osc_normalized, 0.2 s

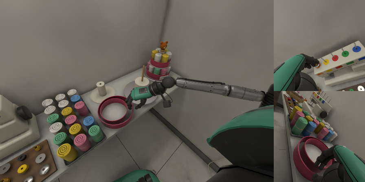R 422 -168 64, 9 21 -97, 39 89 23, 16, tips 15 31 124, 23 62 125, 6 61 125, -9 40 66, -21 39 60. L 352 417 340, 1 0 -100, -86 -51 -1, 96, tips 15 12 123, 21 -106 124, 4 -106 125, -13 -107 122, -28 -104 102. Base. Head -24 39. Camera 135 -35 511, 62 -32 -72, -40 -91 5

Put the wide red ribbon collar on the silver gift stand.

[0.006, -0.003, -0.018, 0.000, 0.000, 0.000, 0.82, 0.003, 0.044, -0.015, -0.003, -0.025, -0.002, 0.001, -0.020, -0.006, -0.007, 0.000, -0.011, 0.000, 0.001, -0.007, 0.000, 0.000, 0.000, 0.000, 0.000, 0.000, -1.00, 0.000, 0.000, 0.000, 0.000, 0.000, 0.000, 0.000, 0.000, 0.000, 0.000, 0.000, 0.000, 0.000, 0.000, 0.000, 0.000, 0.000, 0.000, 0.000, 0.000]
